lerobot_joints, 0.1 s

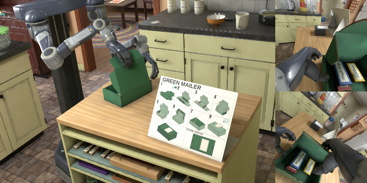R joints 15 77 -69 90 37 -89 59, 565 -3 201, 11 1 -99, 99 9 11, 83, tips 15 -2 124, 21 96 125, 4 95 125, -12 95 122, -28 96 106. L joints 27 25 -28 94 31 -67 35, 582 130 84, 16 -64 -75, -96 -26 2, 69, tips 16 -5 124, 21 -89 125, 4 -89 125, -13 -89 122, -28 -90 109. Torso joints 602. Base. Camera 1872 -1030 885, -68 57 -46, 68 73 -9
{"right_j1.pos": 14.6, "right_j2.pos": 76.6, "right_j3.pos": -69.3, "right_j4.pos": 90.4, "right_j5.pos": 37.0, "right_j6.pos": -89.1, "right_j7.pos": 58.8, "right_grip.pos": 86, "right_thumb_x.pos": 15.1, "right_thumb_y.pos": -1.8, "right_thumb_z.pos": 123.9, "right_index_x.pos": 20.9, "right_index_y.pos": 96.2, "right_index_z.pos": 125.1, "right_middle_x.pos": 3.8, "right_middle_y.pos": 95.4, "right_middle_z.pos": 125.3, "right_ring_x.pos": -12.3, "right_ring_y.pos": 95.2, "right_ring_z.pos": 121.6, "right_little_x.pos": -27.8, "right_little_y.pos": 96.0, "right_little_z.pos": 106.5, "left_j1.pos": 27.1, "left_j2.pos": 25.2, "left_j3.pos": -28.4, "left_j4.pos": 94.2, "left_j5.pos": 31.4, "left_j6.pos": -66.8, "left_j7.pos": 35.2, "left_grip.pos": 71, "left_thumb_x.pos": 15.8, "left_thumb_y.pos": -5.1, "left_thumb_z.pos": 124.4, "left_index_x.pos": 20.6, "left_index_y.pos": -88.7, "left_index_z.pos": 124.8, "left_middle_x.pos": 4.4, "left_middle_y.pos": -88.7, "left_middle_z.pos": 125.0, "left_ring_x.pos": -12.6, "left_ring_y.pos": -89.0, "left_ring_z.pos": 121.7, "left_little_x.pos": -27.6, "left_little_y.pos": -90.1, "left_little_z.pos": 108.9, "t1.pos": 601.9, "forward.pos": 0.0, "left.pos": 0.0, "turn_left.pos": 0.0}

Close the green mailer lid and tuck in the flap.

{"right_j1.pos": 14.9, "right_j2.pos": 75.6, "right_j3.pos": -69.2, "right_j4.pos": 93.4, "right_j5.pos": 37.6, "right_j6.pos": -91.7, "right_j7.pos": 60.1, "right_grip.pos": 85, "right_thumb_x.pos": 14.6, "right_thumb_y.pos": -1.1, "right_thumb_z.pos": 123.7, "right_index_x.pos": 20.4, "right_index_y.pos": 94.3, "right_index_z.pos": 125.2, "right_middle_x.pos": 3.7, "right_middle_y.pos": 94.8, "right_middle_z.pos": 125.4, "right_ring_x.pos": -12.0, "right_ring_y.pos": 94.6, "right_ring_z.pos": 121.6, "right_little_x.pos": -27.8, "right_little_y.pos": 96.0, "right_little_z.pos": 106.5, "left_j1.pos": 27.2, "left_j2.pos": 24.1, "left_j3.pos": -28.8, "left_j4.pos": 93.7, "left_j5.pos": 30.6, "left_j6.pos": -65.2, "left_j7.pos": 33.7, "left_grip.pos": 69, "left_thumb_x.pos": -0.4, "left_thumb_y.pos": -7.5, "left_thumb_z.pos": 122.8, "left_index_x.pos": 20.9, "left_index_y.pos": -89.4, "left_index_z.pos": 124.7, "left_middle_x.pos": 3.8, "left_middle_y.pos": -89.2, "left_middle_z.pos": 124.7, "left_ring_x.pos": -12.6, "left_ring_y.pos": -89.1, "left_ring_z.pos": 121.7, "left_little_x.pos": -28.0, "left_little_y.pos": -91.3, "left_little_z.pos": 108.9, "t1.pos": 601.2, "forward.pos": 0.0, "left.pos": 0.0, "turn_left.pos": 0.0}
